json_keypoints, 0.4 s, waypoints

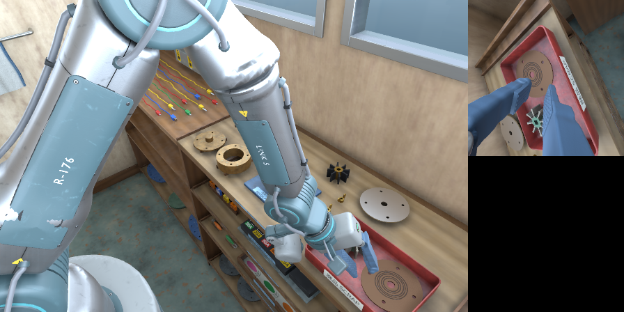R 526 -191 75, 41 -36 -84, -57 62 -54, 25. Base. Camera 162 -356 676, 41 65 -64, 80 -59 -8
{"arm": {"points": [477.1, -147.8, 175.6, 539.0, -204.8, 87.1, 513.3, -177.0, 62.7]}, "base": [0.0, 0.0, 0.000]}

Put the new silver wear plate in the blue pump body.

{"arm": {"points": [496.1, -122.7, 206.1, 551.4, -202.0, 129.3, 545.3, -154.0, 97.3]}}
